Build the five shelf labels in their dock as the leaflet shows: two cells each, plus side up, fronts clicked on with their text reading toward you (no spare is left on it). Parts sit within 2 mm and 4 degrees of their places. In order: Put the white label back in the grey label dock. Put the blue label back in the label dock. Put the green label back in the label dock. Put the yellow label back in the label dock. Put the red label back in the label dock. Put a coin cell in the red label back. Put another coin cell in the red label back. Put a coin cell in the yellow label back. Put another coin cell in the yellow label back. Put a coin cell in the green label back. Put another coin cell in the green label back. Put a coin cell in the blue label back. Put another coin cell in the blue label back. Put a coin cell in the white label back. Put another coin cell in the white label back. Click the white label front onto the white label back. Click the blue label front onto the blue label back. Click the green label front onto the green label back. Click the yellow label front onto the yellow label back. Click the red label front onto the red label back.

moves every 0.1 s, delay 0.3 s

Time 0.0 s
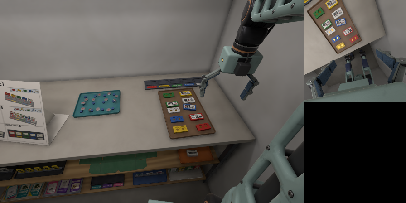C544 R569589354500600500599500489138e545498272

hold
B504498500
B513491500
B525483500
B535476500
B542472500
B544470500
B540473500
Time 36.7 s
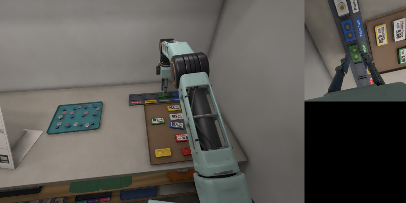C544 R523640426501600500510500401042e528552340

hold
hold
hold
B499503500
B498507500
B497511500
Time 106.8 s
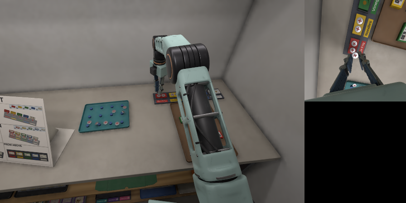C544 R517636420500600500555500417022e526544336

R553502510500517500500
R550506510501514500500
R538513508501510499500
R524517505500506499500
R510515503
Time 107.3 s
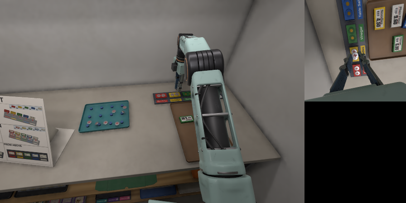C544 R546636426500600499521499402022e539550340

R503509501
R499503500
R499501500
hold
R500500500500500501500
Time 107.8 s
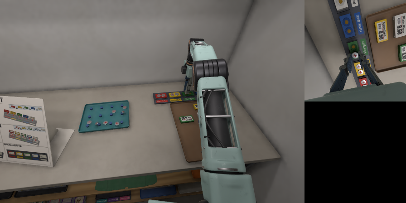C544 R558643428501600499511499401022e544558343

hold
hold
hold
R500502499
R501504499500500501500
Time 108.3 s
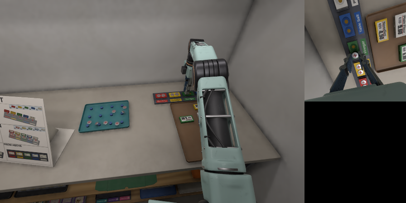C544 R558643428500600500511500401022e545557343

R501504499
R500504499
R499503500
R500502500
R501502500
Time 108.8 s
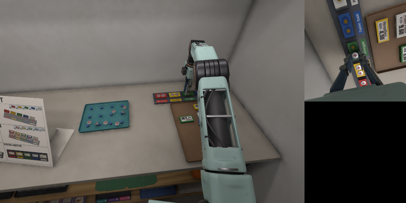C544 R559644428499600500511500401022e545557343

R500502500
hold
hold
hold
R500500500500500500510
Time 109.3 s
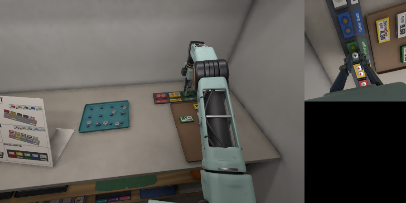C544 R558646428499600500511500401022e545558343

R500500500500500500509
hold
hold
R500499500
R499489499
R494478497500499500500
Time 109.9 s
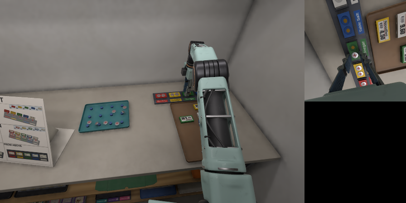C544 R558645428499600500511500401032e545558343

R478476491500495500500
R461482485500492500500
R451489481500490500500
R450495480500489500500
R449499480500488500500
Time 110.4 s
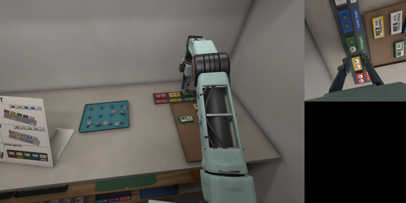C544 R552638425499600500516500401032e542552341

R449500480500487500500
R448500480499486500500
R448500480499485500500e483489489
R448500480500484500500
R449500480500484500500
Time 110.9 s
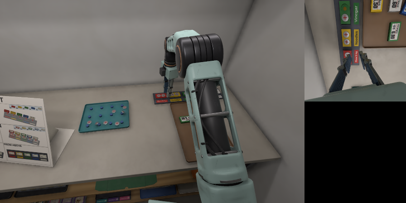C544 R524636414499600500538501408032e529537332

R448500479499483500500
R449500480499483500500
R449500480500483500500
R449500480500484500500
R449500480500484500500
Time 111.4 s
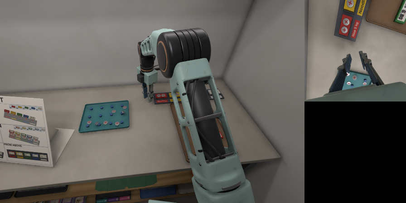C544 R495636403500600500565500424032e519532326

R449500480500483500500
R449500480500484501500
R448500479500484501500
R448501479500485500500
R448501480500486500500
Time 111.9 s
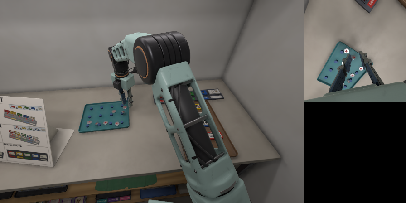C544 R467636393500600500585500448032e507532322

R447500480500487500500
R450500480500488500500
R450504480500489501500
R451509481500490501500
R463516486500492500500
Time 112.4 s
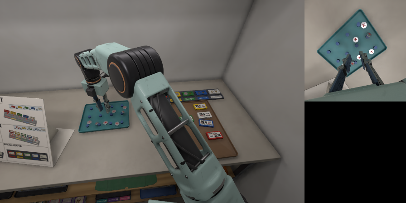C544 R438636382501600500596499472032e494538319

R478522492500495500500
R491518497
R497511499
R500504500
hold
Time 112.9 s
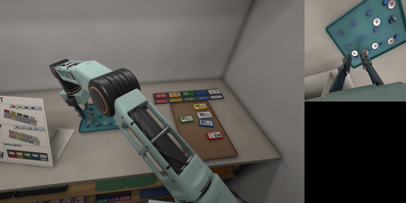C544 R419643374501600500599499487032e482551317

hold
hold
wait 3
R500504500
R500507500
R500508500
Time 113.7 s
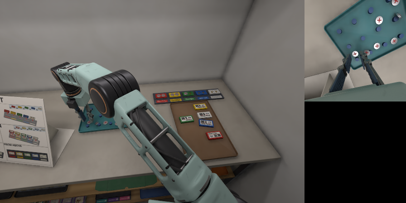C544 R419645374500600500599500487032e481552317

R500507500
R500506500
R500504500
R500502500
hold
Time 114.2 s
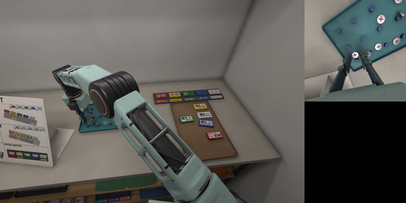C544 R419648374500600500599500487032e481553318

hold
R500500500500500500486
hold
hold
hold
hold
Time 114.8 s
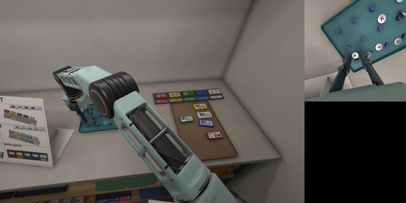C544 R419649374500600500599500487032e481554318

R500500500500500500494
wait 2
R500488500
R504476502500502500500
R517469506500505500500
R532471512500507500500
R543481516500508500500
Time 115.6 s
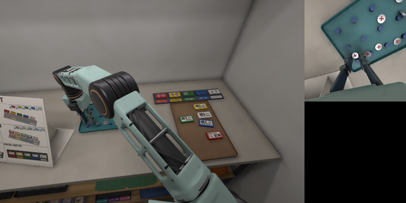C544 R419649374500600500599500487022e481553318

R548492519500510500500
R550498519499511500500
R551500520499512500500
R551500520500513500500
R551500519500514499500
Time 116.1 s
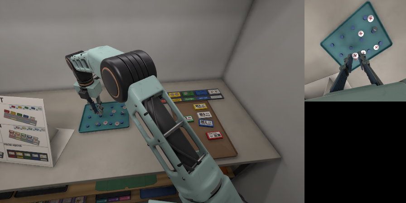C544 R436636381500600501596501473022e492539318

R551500519500514499500
R551500520500515499500
R550500519500515500500
R550500519500515500500
R551500519500516500500
